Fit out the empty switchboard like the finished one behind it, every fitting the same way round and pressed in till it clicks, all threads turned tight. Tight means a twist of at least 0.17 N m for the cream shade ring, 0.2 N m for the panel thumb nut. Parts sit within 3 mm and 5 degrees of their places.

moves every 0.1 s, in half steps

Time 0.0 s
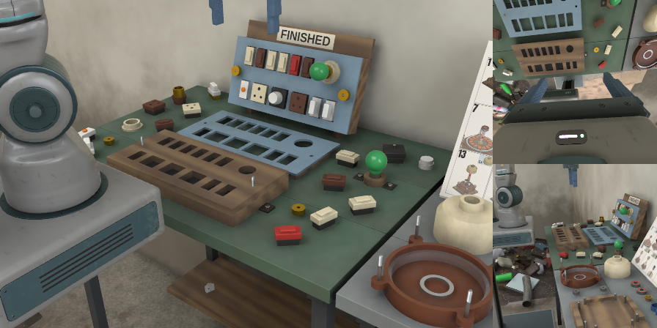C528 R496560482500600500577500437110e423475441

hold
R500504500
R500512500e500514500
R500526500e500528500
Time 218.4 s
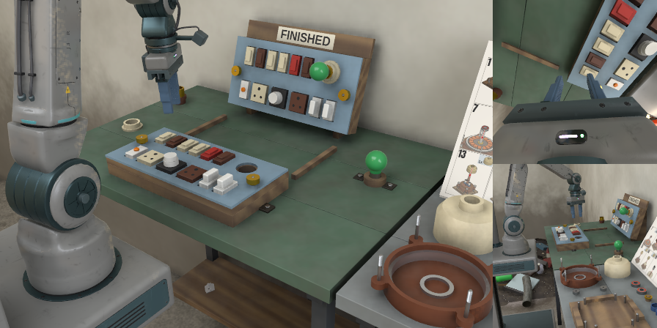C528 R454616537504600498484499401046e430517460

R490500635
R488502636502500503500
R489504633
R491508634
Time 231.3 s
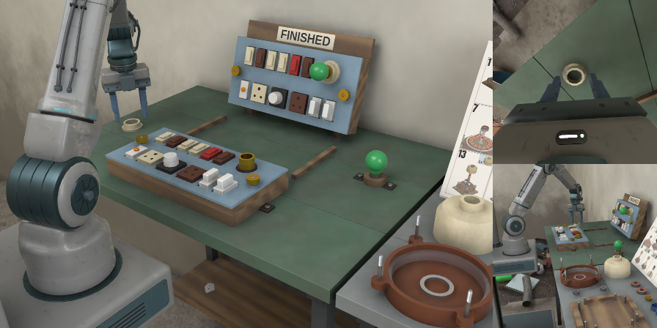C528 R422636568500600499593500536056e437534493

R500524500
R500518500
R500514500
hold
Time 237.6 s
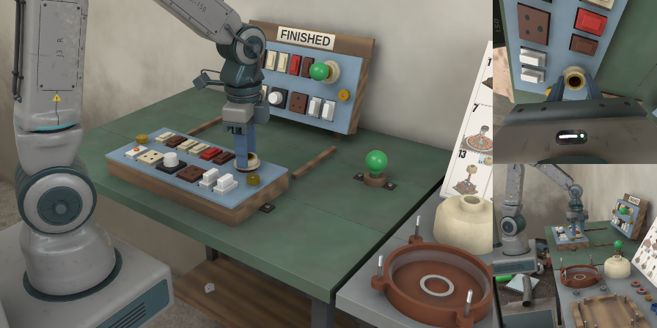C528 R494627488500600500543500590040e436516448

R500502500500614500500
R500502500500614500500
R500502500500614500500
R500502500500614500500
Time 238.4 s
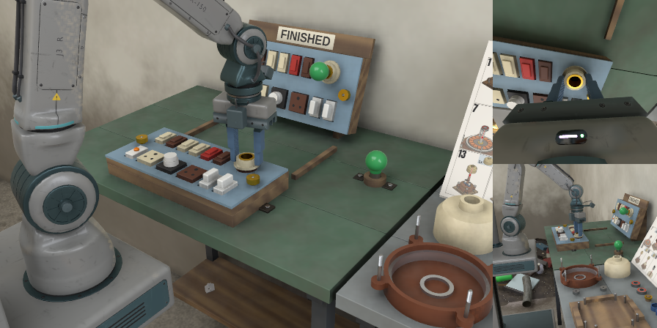C528 R494627488499600500586500450040e436517449

R500502500500614500500
R500502500500614500500
R500502500500614500500
R500502500499614498500
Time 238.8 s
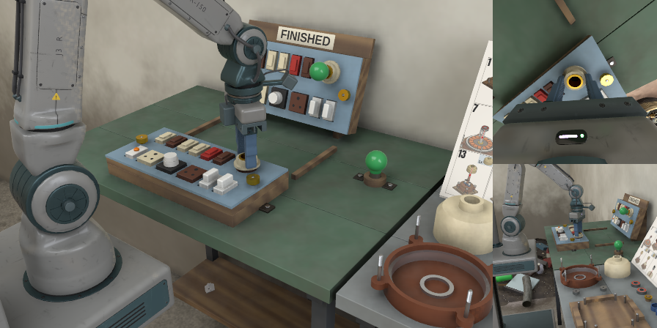C528 R494627488499600500522500402040e436517450

R500502500499614498500
R500502500500614500500
R500502500500614500500
R500502500500614500500
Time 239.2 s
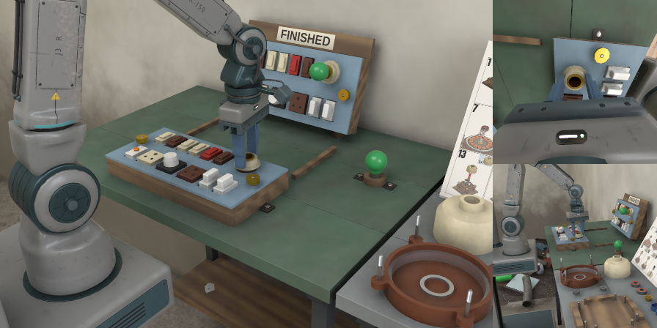C528 R494627488500600500443500418040e435517450

R500502500500614500500
R500502500500614500500
R500502500500614500500
R500502500500614500500
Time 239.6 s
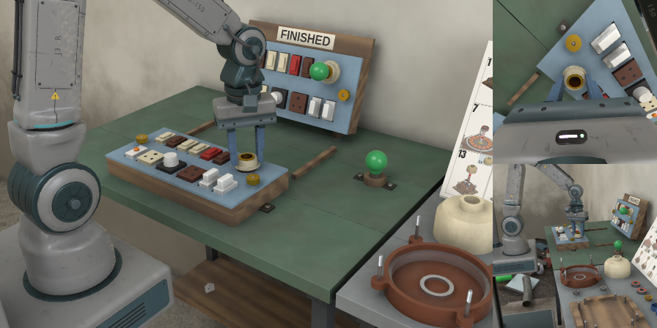C528 R494628488500600500401500487040e435517451

R500502500500610500500
R500502500500584500500
R500502500500556500500
R500502500500542500500
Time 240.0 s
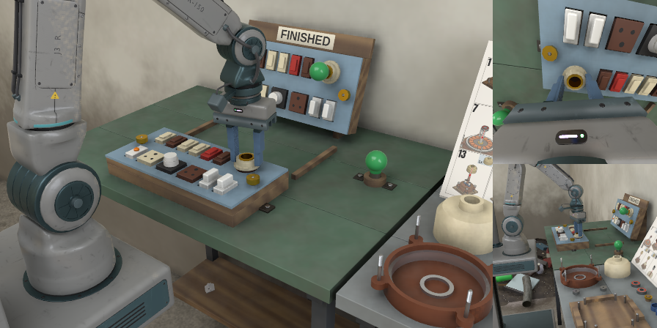C528 R494628488500600500412500547040e435517451

R500502500500538500500
R500502500500538500500
R500502500500534500500
R500502500500522500500
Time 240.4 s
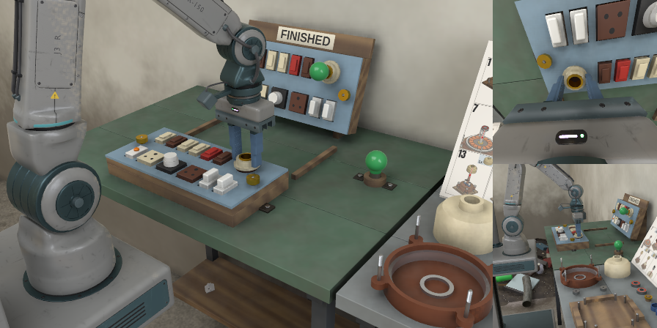C528 R494628488500600500428500569040e434517451

hold
hold
R500500500500452500511
R500500500500406500500
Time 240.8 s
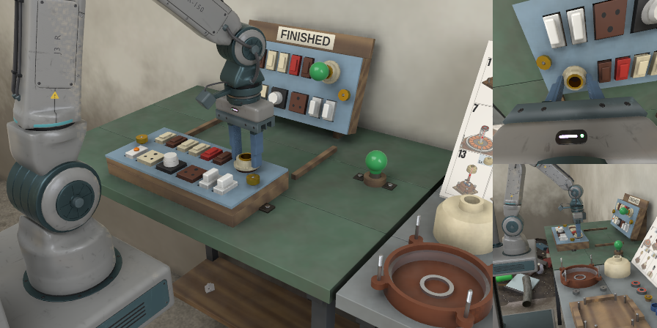C528 R494628488500600500422500563051e434517451

R500500500500386500500
R500498500500384500500
R500498500500384500500
R500500500500384500500
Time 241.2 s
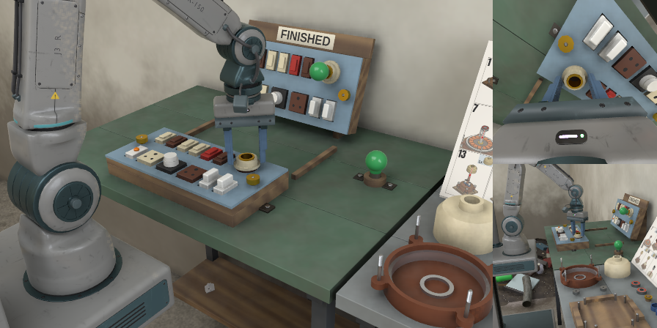C528 R494627488500600500401500485051e435517451

R500500500500384500500
R500500500500384500500
R500500500500384500500
R500500500498384501500
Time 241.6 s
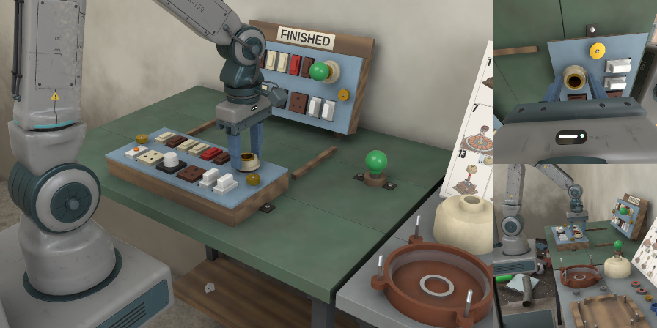C528 R494627488500600500446500416051e435516450

R500500500498384501500
R502500499500384500500
R500500500500384500500
R500500500500384500500
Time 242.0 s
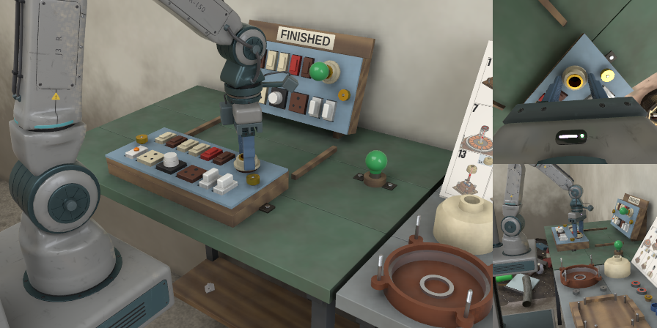C528 R494627488500600500516500401051e435517450

R500500500500384500500
R500500500500384500500
R500500500500384500500
R500500500500384500500
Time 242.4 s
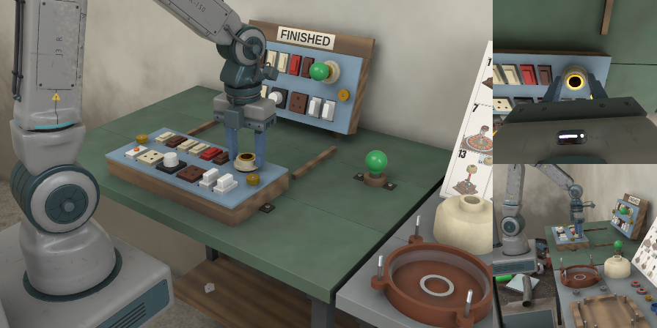C528 R494627488500600500585500447051e436517449

R500500500500384500500
R500500500500384500500
R500500500500384500500
R500500500500384500500
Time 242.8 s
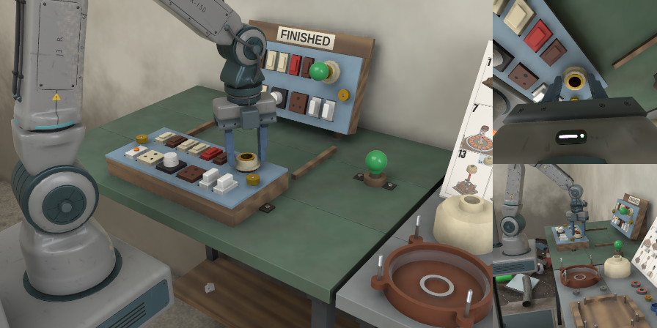C528 R494627488500600500593500537051e436517449

R500500500500384500500
R500500500500384500500
R500500500500384500500
R500498500500384500500
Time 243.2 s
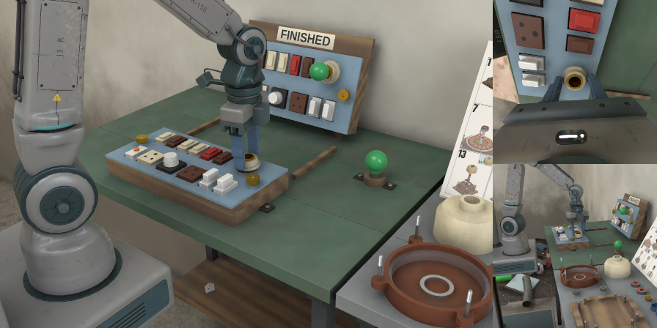C528 R494628489499600500534500594051e437517448

R500498500500384500500
R500500500500392500500
R500500500500430500500
hold
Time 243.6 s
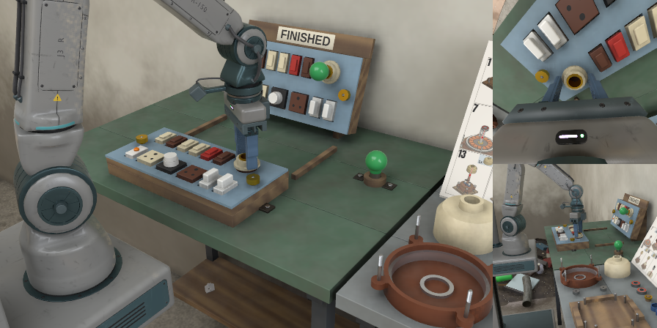C528 R494627489499600500464500593051e437517448

R500500500
hold
R500500500500508500477
R500500500500546500500
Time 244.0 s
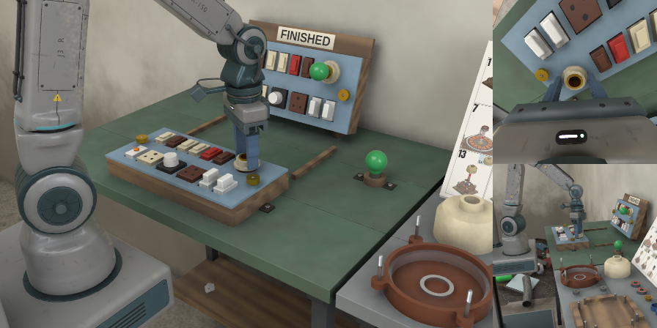C528 R494627489500600500464500593042e437517448

R500500500500590500500
R500500500500612500500
R500500500500616500500
R500500500500616500500
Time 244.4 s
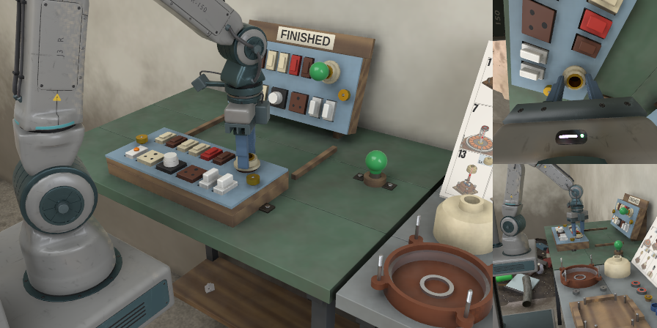C528 R494627488499600500535500594041e437517448

R500500500500616500500
R500500500500616500500
R500500500500616500500
R500500500500616500500
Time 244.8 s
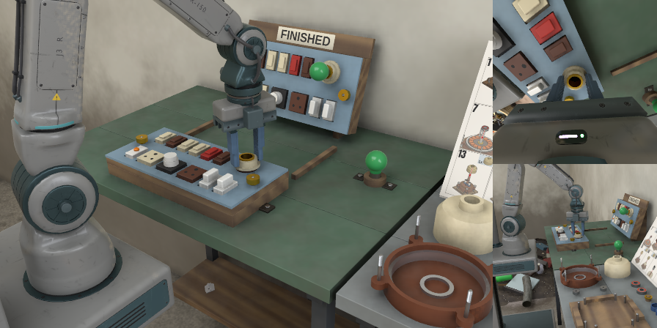C528 R494628488500600500593500536041e436517449

R500500500500618500500
R500500500500618500500
R500500500500616500500
R500500500500616500500
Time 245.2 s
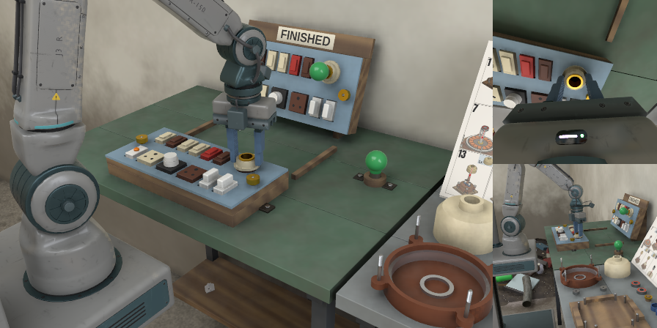C528 R494628488500600500589500454041e436517449

R500500500500616500500
R500500500500616500500
R500500500500616500500
R500500500500616500500
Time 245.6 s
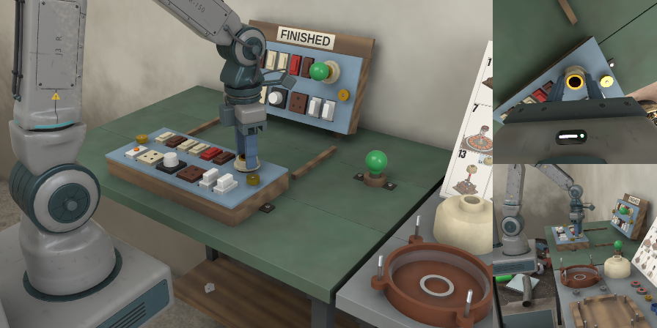C528 R494628488500600500525500403041e435517450

R500500500500616500500
R500500500500616500500
R500500500500616500500
R500500500500616500500
